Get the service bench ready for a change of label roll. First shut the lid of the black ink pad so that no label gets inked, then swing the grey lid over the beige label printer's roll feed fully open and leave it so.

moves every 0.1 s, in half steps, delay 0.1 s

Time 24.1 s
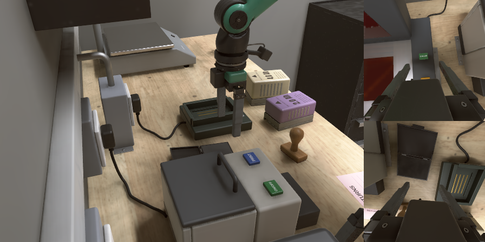C532 R519606409500600500473500596080e561501417 L539605301454588487473500596080e618520324

hold
R483492494498500504500e489488495 L498486500498500504500
R458480485499502512486e485480492 L498466500497500508500
R426462470498504520500e482478486 L498440500496500515500
R403448461497506529471e480472482 L498424498496500517500
R399444460496506531500e498494486 L496422498496500519500
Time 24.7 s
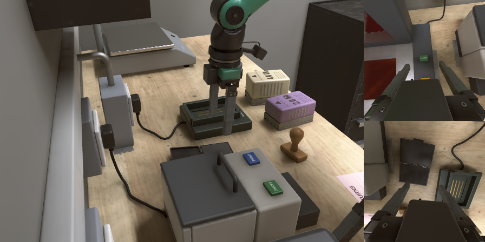C532 R511602406493600499474499597072e560499416 L538598301449585485473500596080e622522325

R417450465495504527500 L496434498496500517500
R438458471495504523500 L498446498496500515500
R449460476495504523500 L498454500497500510500
R444454470493504527486 L496446498495500513500
R435440463492504533500 L496430498496500517500
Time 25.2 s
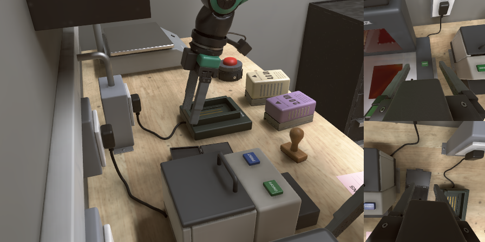C532 R495591399474596497478498598044e562501414 L538585301441579483472500596080e631524328

R433432460490506535500 L496422498494500519500
R437430463488506536500 L496422498494500519500
R454446471491504527500 L496442500496500515500
R476468483494502517500 L498466500
hold
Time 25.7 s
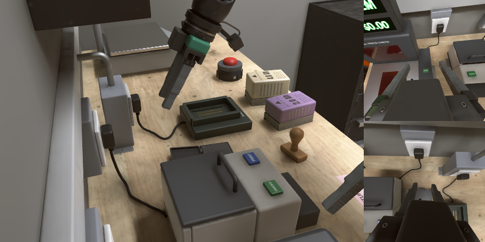C532 R483578392452588492482500598037e568506413 L537570301432570480472500596080e637525329

hold
hold
R498502500
R500508500e498506500 L500508500e500508500
R500520500e500520500 L500520500e500520500
R500536500e500538500 L500536500e500536500
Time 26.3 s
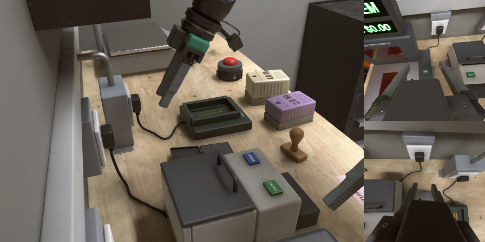C532 R482578391451587491482500598037e569507413 L537570301431570480472500596080e638525330

R500552500e498546500 L500552500e500548500
R498564500e494548499 L500564500e500552500
R500562500e496550498 L500562500e500554500
R500558500e498552500 L500556500e500552500
R500552500e502554500 L500552500e500552500
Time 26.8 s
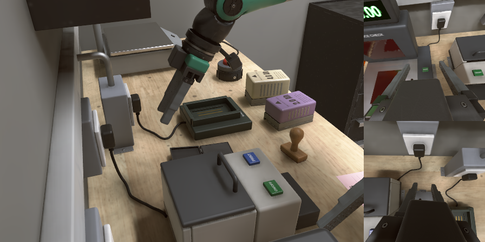C532 R482589391451587491482500598037e568516413 L537581301431570480472500596080e638534330

R500554500e500552500 L500554500e500552500
R500554500e500552500 L500554500e500552500
R500552500e500552500 L500552500e500552500
R500550500e500552500 L500550500e500552500
R500550500e500552500 L500550500e500552500
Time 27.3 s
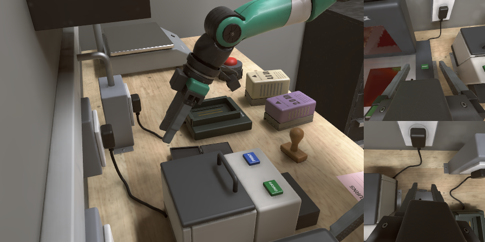C532 R482600391451587491482500598037e568527413 L537592301431570480472500596080e638545330

R500552500e500552500 L500550500e500552500
R500548500e502554500 L500548500e500552500
R500538500e506556501 L500538500e500552500
R500522500e504540502
hold
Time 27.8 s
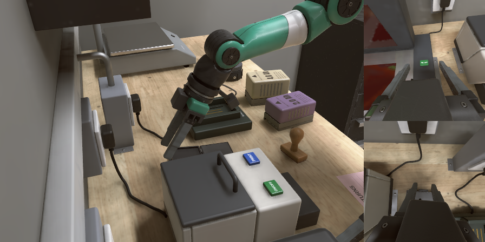C532 R482610391451587491482500598037e568538413 L537602301431570480472500596080e638556330

hold
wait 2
L500502500
R500502500
R498516500
R498536498
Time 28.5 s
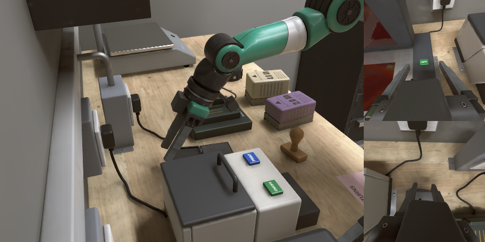C532 R482611391451587491482500598037e569541413 L537603301431570480472500596080e638559330

R498544500
R500540500
R504526502
R508512501
R508504501
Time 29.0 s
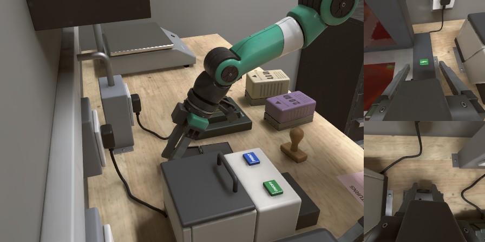C532 R482619391451587491482500598037e564537412 L537603301431570480472500596080e638559330

hold
hold
R500500500500500500497
R500500500500500500496
hold
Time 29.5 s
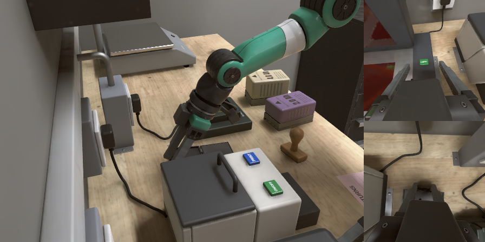C532 R483619391451587491482500598037e566538412 L537603301431570480472500596080e638559330

R500500500500500500497
hold
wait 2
R500494500
R500488500500500500496
R502482500500500500509
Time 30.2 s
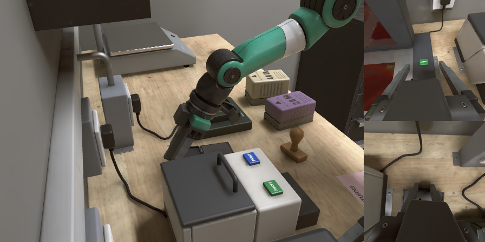C532 R483619391451587491482500598032e566538412 L537603301431570480472500596080e638559330

R502478500
R504476502
R504472502
R508470503499500508509
R514464502496500519500
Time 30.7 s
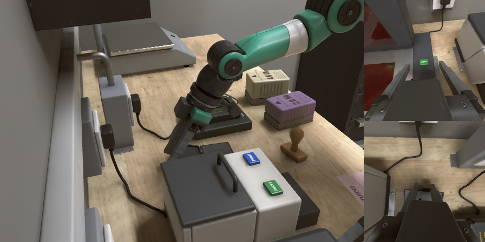C532 R484614392451587491482500598032e569542413 L537603301431570480472500596080e638559330

R520462502495500525500
R523462503495500525500
R521466504496500521500
R521472504498500518500
R521478504498500514500
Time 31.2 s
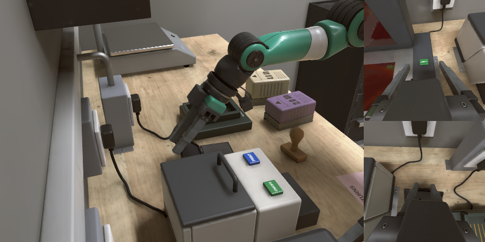C532 R487607392439578489482500598032e583551417 L537603301431570480473500596080e638559330

R521480504497500512500
R519484504499500508500
R519486504499500508500
R521486504498500516500
R525486505495500529500
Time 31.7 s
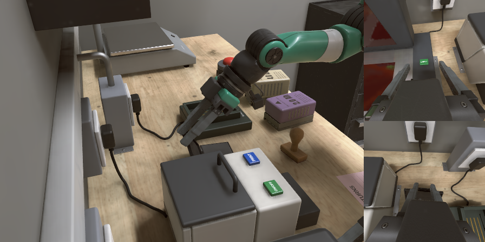C532 R492602393432573488482500598032e591554419 L537603301431570480472500596080e638559330

R529486505493500539500
R531486506491500545500
R531488506491500547500
R531488506491500547500
R526494501494500535500
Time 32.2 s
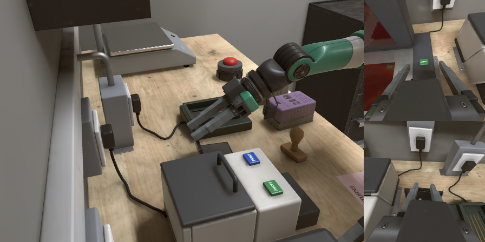C532 R497599394416552485483500598032e606558424 L537603301431570480473500596080e638559330

hold
hold
hold
hold
hold
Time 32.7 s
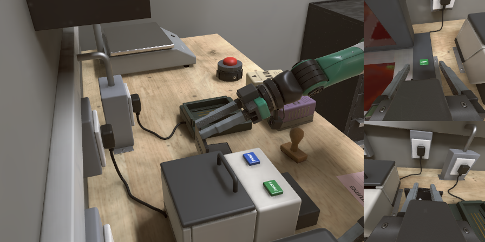C532 R501599395409538484483500598032e612559426 L537603301431570480472500596080e638559330

hold
L500498500
Re500494500 L500494500e500494500
L500490500e500490500
Re496484498 L500486500e500484500
L500486500e500484500
Re496482498 L500482500e500482500
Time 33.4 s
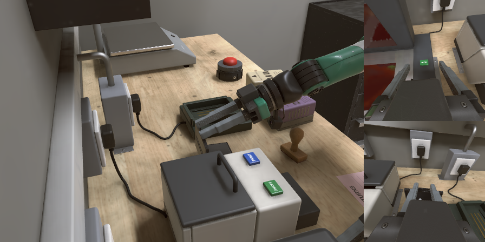C532 R501599395409538484483500598032e612557425 L537602301431570480472500596080e638557330

Re494480499 L500480500e500480500
Re492476497 L500478500e500476500
Re492474497 L500476500e500474500
Re490472497 L500476500e500474500
Re489472495 L500474500e500472500
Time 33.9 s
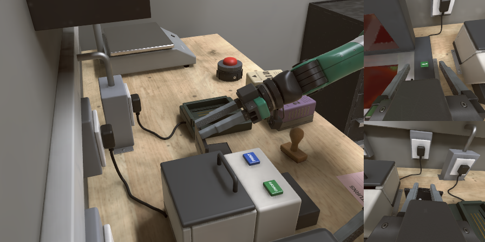C532 R500598395409538484483500598032e610553425 L537597301431570480472500596080e638553330

Re487470495 L500472500e500472500
R500502500e485470496 L500470500e500470500
Re485468494 L500470500e500470500
Re483468494 L500470500e500470500
Re483468494 L500472500e500472500
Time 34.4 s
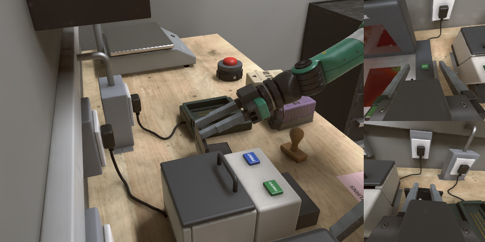C532 R500599395409538484483500598032e607547424 L537591301431570480472500596080e638547330

Re481470494 L500474500e500472500
Re481470494 L500474500e500474500
Re481472494 L500474500e500474500
R500500500e481474494 L500476500e500476500
Re483476494 L500478500e500478500
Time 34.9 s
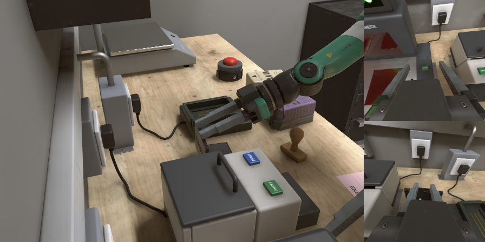C532 R501599395409538484483500598032e604540422 L537585301431570480472500596080e638541330

Re483478494 L500482500e500480500
R500500500 L500484500e500484500
L500488500e500486500
L500490500e500490500
L500492500e500492500
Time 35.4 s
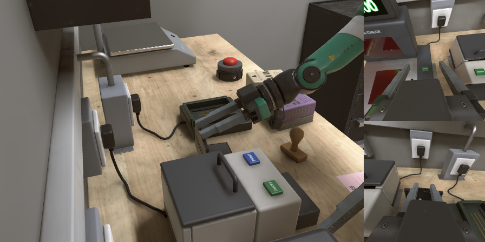C532 R501599395409538484483500598032e600535421 L537582301431570480472500596080e638537330

hold
hold
hold
R500500500500500500510
R500500500500500500505
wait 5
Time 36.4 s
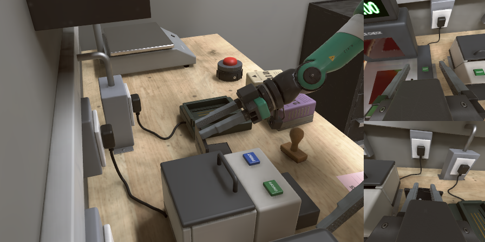C532 R501599395409538484483500598032e599534421 L537581301431570480472500596080e638536330

hold
hold
R496502502502500496500
R494502503501500492500
R490502501503500488500
R492502499502500486500
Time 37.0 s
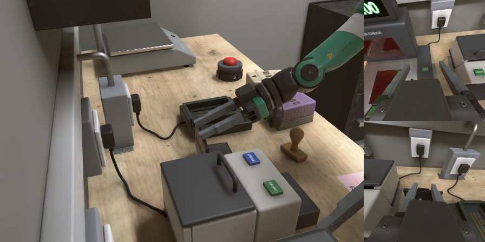C532 R500599395410540484483500599037e599534421 L537581301431570480472500596080e638536330

R490500497502500486500
R490500497503500488500
R490500497502500486500
R492504497502500482500
R496510496503500477500
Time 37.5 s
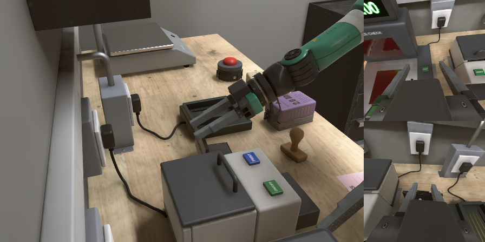C532 R498599395414549486483500599037e599534421 L537581301431570480472500596080e638536330

R498514496503498475500
R502514498505498473500
R516512500506500465500
R530508502507500459500
R543504503507498453500
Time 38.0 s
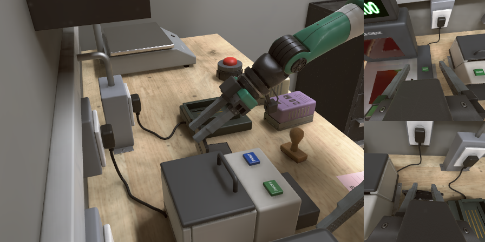C532 R498601395426566488484500599037e596533420 L537581301431570480472500596080e638536330

R545500505507498455500
R543494505504498465500
R537492506503500477500
R525494505
R512498503
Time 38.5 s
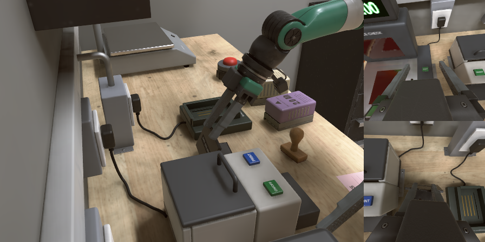C532 R507601396445583490482501598037e597534421 L537581301431570480472500596080e638536330

hold
R500500500500500500497
R500500502500500500496
hold
hold
R500500500500500500497
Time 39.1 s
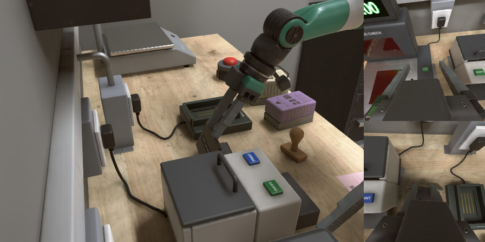C532 R508600396446584490483501598033e597534421 L537581301431570480472500596080e638536330

hold
R502502500
R510506501500500502500
R525514503
R541528507500500500496
R553542508502500496509
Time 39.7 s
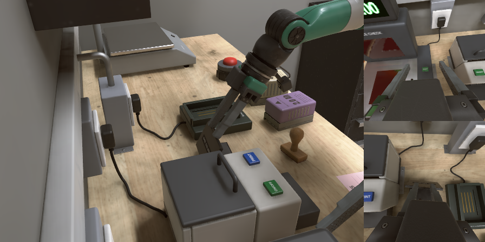C532 R510601396445583490483500598031e599534421 L537581301431570480472500596080e638536330

R553558508501500494500
R547566509501500492500
R533562506501500494509
R523552505501500494512
R510532503
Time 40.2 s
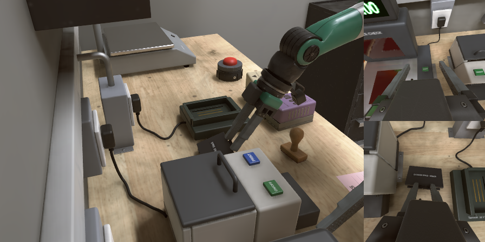C532 R519612398448585491483500598032e604535423 L537581301431570480472500596080e638536330

hold
R500502500
hold
hold
hold
R496476496494506501500
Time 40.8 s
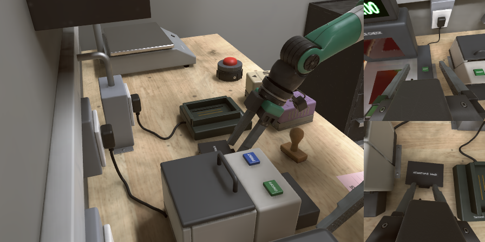C532 R521616398450586491483500598044e603535422 L537581301431570480472500596080e638536330

R493448493486514500497
R490416481472530501500
R486398469458546503500
R484390450447556508496
R486392435441558511491
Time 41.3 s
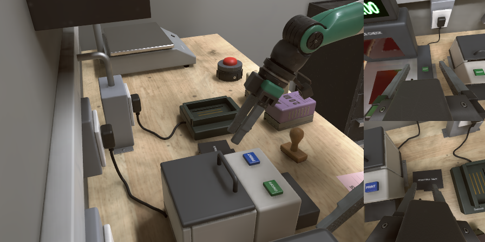C532 R519602395447584486501517599037e606536424 L537581301431570480473500596080e638536330

R488404415441558511500
R491418402441558509496
R489438389440558505500
R490454382439556499500
R492476378443556493500
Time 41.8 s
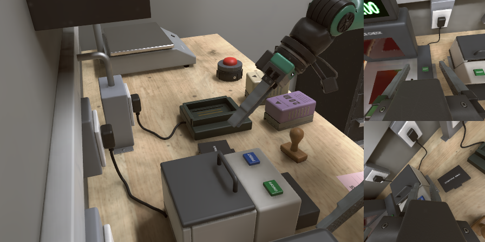C532 R516584376434572479538556574028e609536423 L537581301431570480472500596080e638536330

R492490380444556488500
R492502396446558486500
R493508420450556486500
R497508454465540490500
R500504480481522494500
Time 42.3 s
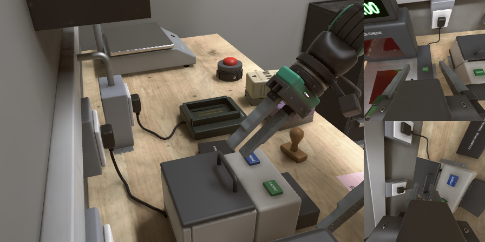C532 R515583354431569480564572526028e600533411 L537581301431570480472500596080e638536330

hold
R500500500
hold
R498502500
R488514497
R475526495500498498500
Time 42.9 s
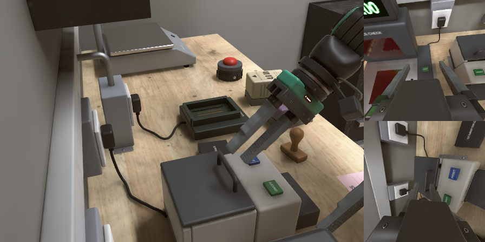C532 R515583352431569480567572519028e599532408 L537581301431570480472500596080e638536330

R471532491
R475528495
R487518495
hold
hold
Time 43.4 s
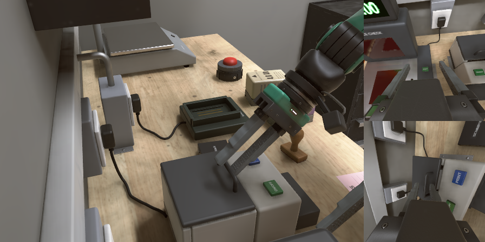C532 R510589351431570480567572519028e594530405 L537581301431570480472500596080e638536330

R500500500500500500479
hold
hold
hold
hold
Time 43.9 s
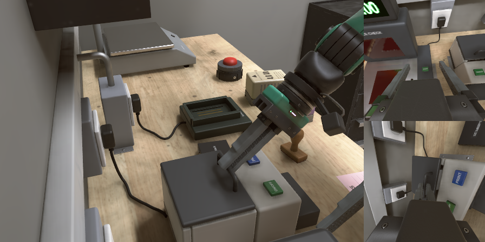C532 R510589351431570480567571519008e594530405 L537581301431570480472500596080e638536330

R496490498
R492478497502500498500
R481460494
R469446492
R456438487
R442434485498498504500
